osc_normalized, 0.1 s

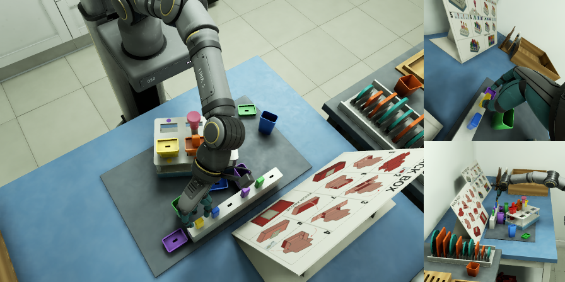R 659 -172 127, 30 0 -96, 0 -100 0, 16, tips 12 19 105, 13 59 106, 5 36 62. Base. Camera 817 -258 785, -40 29 -87, 56 83 2

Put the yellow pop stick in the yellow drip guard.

[-0.002, 0.003, -0.026, 0.000, 0.000, 0.000, 0.59, 0.000, 0.000, 0.000, 0.000, 0.000, 0.000, 0.000, 0.000, 0.000, 0.000, 0.000, 0.000]
